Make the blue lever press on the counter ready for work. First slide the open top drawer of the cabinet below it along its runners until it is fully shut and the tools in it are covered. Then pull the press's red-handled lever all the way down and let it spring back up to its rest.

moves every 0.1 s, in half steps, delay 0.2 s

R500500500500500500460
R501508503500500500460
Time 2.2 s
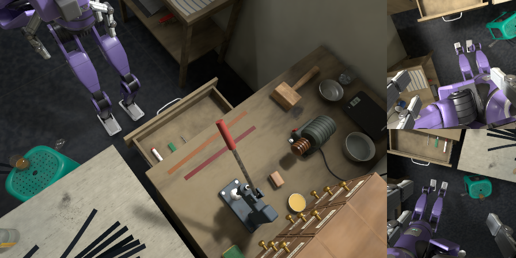C567 R450623352500600500421500439128e372595356 L489622439500600499421499438128e530602500

R505520508498500499460e500516486
R509542515e497522482
R514566523497500498460
R517582529498500496460
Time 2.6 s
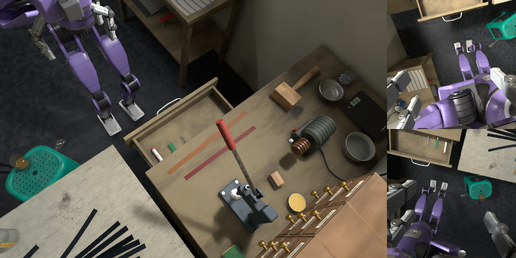C567 R450626354501600499421500439113e372596355 L489621439500600499421499438128e530602500

R520590536496500495460e498530477
R521596539496500495460e505530477
R519596541496500495460
R521594542496500495460
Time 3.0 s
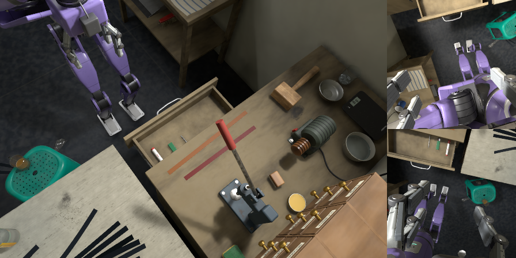C567 R454645361503600495421499439085e371602351 L489622439500600499421499438128e530602500

R521596542498500496460
R521596542498500496460e530508490
R521596542496500495460e538506493
R523594543496500495500e549508490
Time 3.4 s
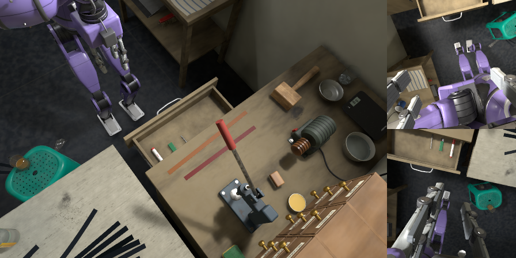C567 R459667370505600492421500439032e375606347 L489621439500600499421499438128e530602500

R523594543496498495500e557510491
R521594542496498495500e565512494
R520596543498500496500e574518495
R523596543496500495500
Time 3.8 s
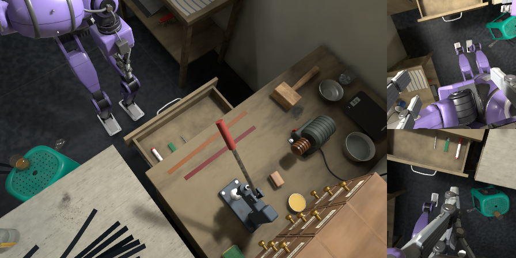C567 R463685378508599489421499439000e386607345 L489621439500600499421499438128e530601500

R523596543496500495500
R521596542496500495500
R522596540496500495500e596540508
R522596540496500495500
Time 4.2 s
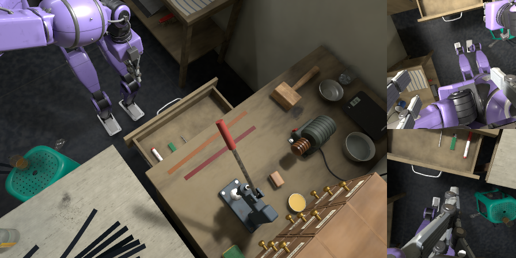C567 R469710389511598485421500439000e405612345 L489622439500600499421500438128e530602500

R522596540496500495500
R522596537496500495500
R523596535493500496500e591576529
R521598534493500496500e584580531
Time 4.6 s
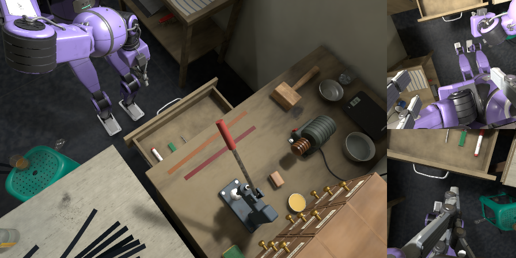C567 R473732398514597482421500438000e427624347 L489622439500600499421500438128e530602500

R523600535494500494500e572590531
R520600532496500495500e559594530
R522598528496500495500e550590534
R519602526496500495500e544598539
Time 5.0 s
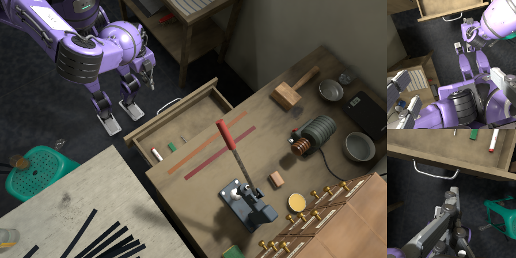C567 R478754407517596478421500439000e446643354 L489621439500600499421499438128e530602500

R520602524494500494500e535596538
R519602522495500497500e527594540
R518604516495500497500e517590537
R515600510e507584530
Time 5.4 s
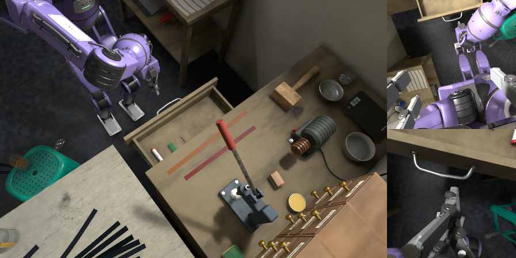C567 R482774412520595475421500439000e455664362 L489622439500600499421500438128e530602500

R512592503e498572525
R508572498e497554517
R507548497e496534510
R502524497
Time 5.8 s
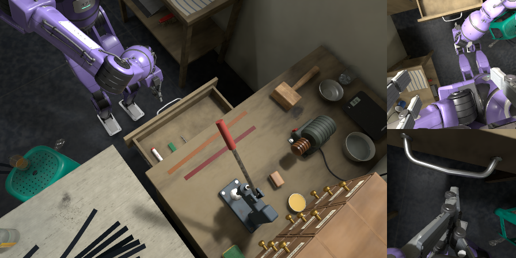C567 R485798415520594473421499439000e458682370 L489621439500600499421499438128e530602500

R502506497
hold
R500500500
hold
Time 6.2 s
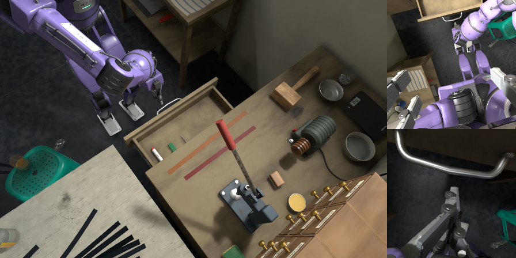C567 R486802414521594473421500439000e457687371 L489622439500600499421499438128e530602500

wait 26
R504502493
R511504486498500499500
R517506477497500498500
R521506471496500495500
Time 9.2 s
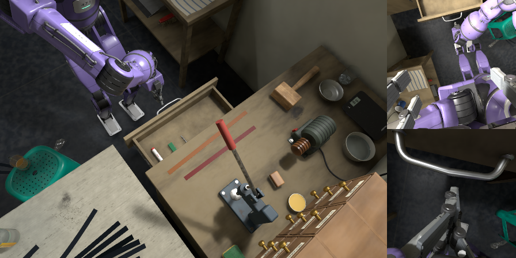C567 R487803413521594473421500439000e457687371 L489622439500600499421499438128e530602500

R527504465496500495500e499494497
R533504459495500497500e501490498
R548502438492500495500e499490494
R557504427491500492500e498492492
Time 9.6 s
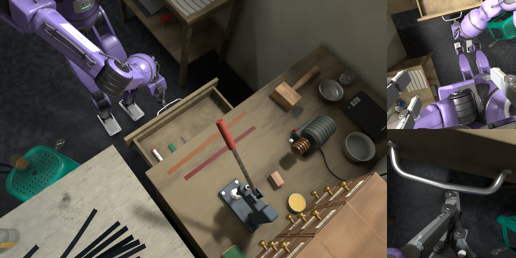C567 R491804408523593470421500438000e457687370 L489621439500600499421499438128e530602500

R563504419489500491500e498494492
R564502417489500491500e497498493
R565502415489500491500e497500498
R565502415489502491500e497504501
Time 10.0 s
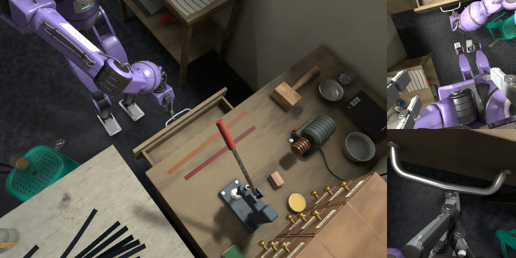C567 R501805395528589465421500438000e456686369 L489622439500600499421499438128e530602500

R564502417489502491500e489518495
R561502422489500491500e482528491
R552500431491500492500
R543500442493500493500
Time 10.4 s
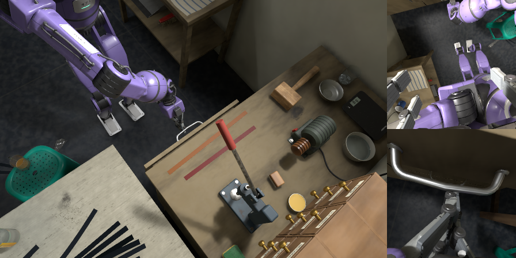C567 R515806377533585458421500439000e455688369 L489622439500600499421499438128e530602500

R532500456494500494500
R522500469495500497500
R516500482497500498500
R512500489
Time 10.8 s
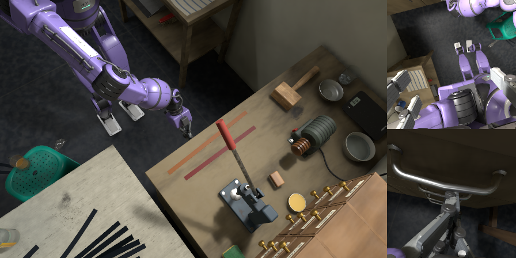C567 R525806363537580452421500439000e453692369 L489622439500600499421499438128e530602500

R507500493499500497500
R504498493
hold
hold
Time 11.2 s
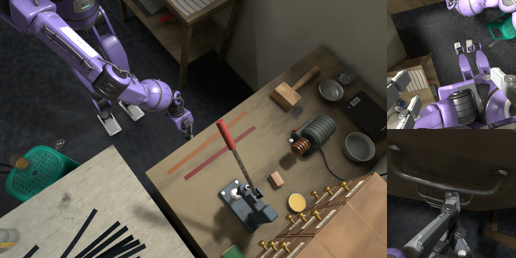C567 R527807362538579452421500439000e453694370 L489622439500600499421499438128e530602500

hold
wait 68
R498486499500500500540e507482497
R493474507500500500540
R484450521504502498540
